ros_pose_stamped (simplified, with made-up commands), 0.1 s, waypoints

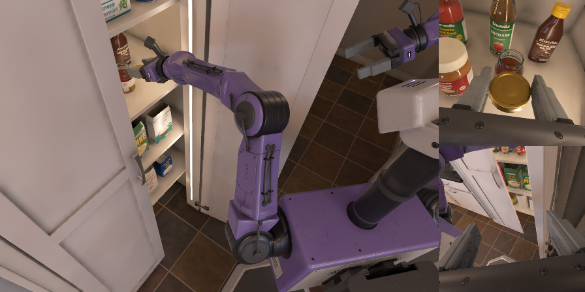R 409 -104 1383, 11 85 -51, 98 -18 -9, 94. L 661 479 1216, 64 64 -42, 71 -70 0, 58. Camera -142 406 1800, 60 -17 -78, -19 -98 8
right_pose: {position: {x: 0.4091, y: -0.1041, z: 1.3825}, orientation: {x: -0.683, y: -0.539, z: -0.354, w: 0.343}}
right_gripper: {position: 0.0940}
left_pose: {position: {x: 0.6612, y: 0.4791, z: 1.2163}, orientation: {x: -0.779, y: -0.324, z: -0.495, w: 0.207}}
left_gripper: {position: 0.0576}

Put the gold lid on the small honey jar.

right_pose: {position: {x: 0.4095, y: -0.1031, z: 1.3825}, orientation: {x: -0.683, y: -0.539, z: -0.354, w: 0.343}}
left_pose: {position: {x: 0.7040, y: 0.5218, z: 1.2106}, orientation: {x: -0.798, y: -0.329, z: -0.467, w: 0.192}}
left_gripper: {position: 0.0480}
